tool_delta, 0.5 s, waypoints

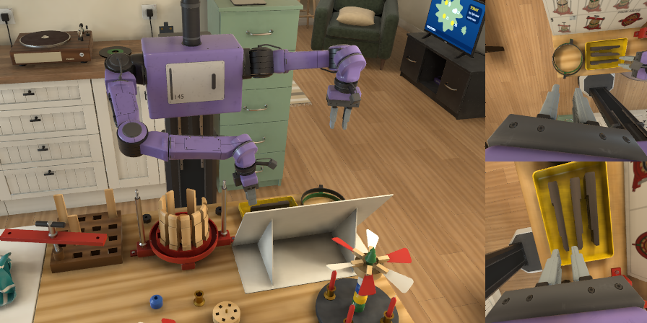R 61 952 1195, 18 98 4, 23 0 -97, 23. L 327 686 1252, -1 100 0, -100 -1 4, 28. Base. Camera 1019, 2 56 83, 100 -3 0

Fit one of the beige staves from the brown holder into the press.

R411493426498495578503 L500500500501501500500 B500500500
